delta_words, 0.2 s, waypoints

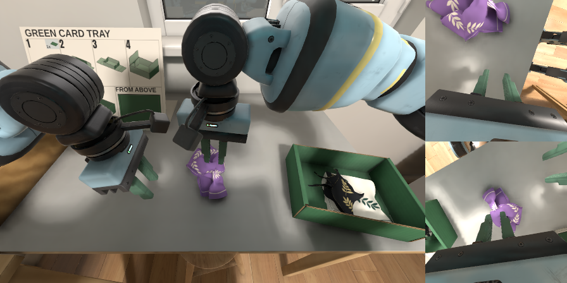R 4 264 213, 0 100 1, -99 0 17, 19. L -130 298 167, 21 98 0, 1 -1 -100, 31. Base. Head 0 46. Camera 1149, 0 72 70, 100 0 0

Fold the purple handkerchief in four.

R right 9 up 1 away 3 cw 9 L right 0 B500500500 E500497
